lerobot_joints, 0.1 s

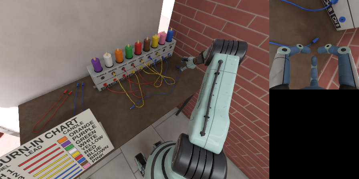R joints 55 57 70 -119 -38 145, 485 -534 65, 60 -6 -80, 32 -90 31, 24, tips 0 -20 132, 17 9 133, -17 10 132. Torso joints 270. Base. Head -28 54. Camera 38 176 710, 52 -28 -81, -47 -88 0
{"j1.pos": 54.9, "j2.pos": 56.5, "j3.pos": 69.7, "j4.pos": -118.6, "j5.pos": -38.5, "j6.pos": 145.5, "grip.pos": 17, "thumb_x.pos": 0.0, "thumb_y.pos": -19.9, "thumb_z.pos": 132.1, "index_x.pos": 17.0, "index_y.pos": 9.5, "index_z.pos": 132.5, "middle_x.pos": -17.4, "middle_y.pos": 10.3, "middle_z.pos": 132.4, "t1.pos": 270.4, "forward.pos": 0.0, "left.pos": 0.0, "turn_left.pos": 0.0, "pan.pos": -27.9, "tilt.pos": 53.8}

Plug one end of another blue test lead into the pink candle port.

{"j1.pos": 54.1, "j2.pos": 58.2, "j3.pos": 68.2, "j4.pos": -118.3, "j5.pos": -37.3, "j6.pos": 146.3, "grip.pos": 17, "thumb_x.pos": 0.0, "thumb_y.pos": -19.5, "thumb_z.pos": 131.9, "index_x.pos": 16.4, "index_y.pos": 9.6, "index_z.pos": 132.6, "middle_x.pos": -17.6, "middle_y.pos": 10.3, "middle_z.pos": 132.3, "t1.pos": 270.4, "forward.pos": 0.1, "left.pos": 0.0, "turn_left.pos": 0.0, "pan.pos": -27.9, "tilt.pos": 53.8}
